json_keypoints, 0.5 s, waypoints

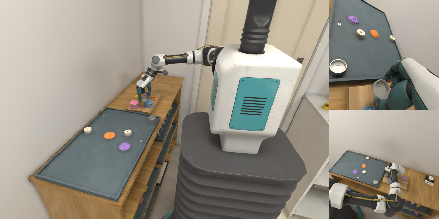R 405 -465 106, 2 2 -100, 68 73 3, 24, tips 15 19 124, 15 74 125, 7 43 71, -10 41 63, -22 40 57. Base. Camera 171 539 650, 9 -85 -52, -99 -13 4
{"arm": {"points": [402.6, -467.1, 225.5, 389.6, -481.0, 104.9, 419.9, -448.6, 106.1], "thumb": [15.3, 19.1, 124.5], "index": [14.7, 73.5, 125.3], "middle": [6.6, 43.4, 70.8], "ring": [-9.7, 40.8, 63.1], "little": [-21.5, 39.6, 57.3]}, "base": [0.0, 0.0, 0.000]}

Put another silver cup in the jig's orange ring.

{"arm": {"points": [383.4, -585.3, 208.0, 374.2, -593.4, 87.7, 396.7, -574.3, 88.4], "thumb": [15.3, 23.1, 123.8], "index": [15.1, 69.5, 124.8], "middle": [6.6, 43.4, 71.3], "ring": [-9.7, 40.5, 63.0], "little": [-21.4, 39.6, 57.8]}, "base": [0.0, 0.2, 0.000]}
